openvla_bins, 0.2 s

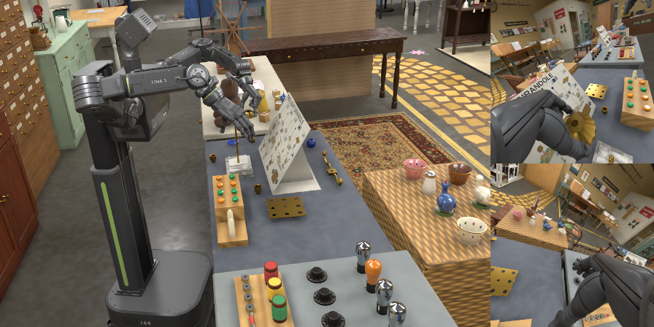R -24 -93 1402, 12 82 56, 90 15 -41, 81, tips 13 -10 103, 18 89 104, 3 90 105, -11 90 102, -24 88 86. L 14 -208 1931, -20 97 10, -81 -22 54, 40, tips 14 -3 106, 13 -74 108, 6 -38 53, -9 -36 47, -19 -35 43. Base. Camera 961, -7 -89 -46

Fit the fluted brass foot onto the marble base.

128 128 128 128 128 128 255 128 128 128 128 128 128 128 128 128 128 128 128 128 128 128 105 132 129 129 157 144 36 128 128 128 128 128 128 128 128 128 128 128 128 128 128 128 128 128 128
